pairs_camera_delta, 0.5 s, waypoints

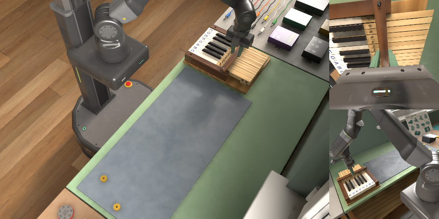R 321 -257 1583, 1 56 83, 82 48 -33, 23. Base. Camera 1258, -1 -56 -83

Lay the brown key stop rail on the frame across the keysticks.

position x=+1 y=+4 z=+7 rotation rx=-0.1 ry=+0.0 rz=-0.1 grip=-23
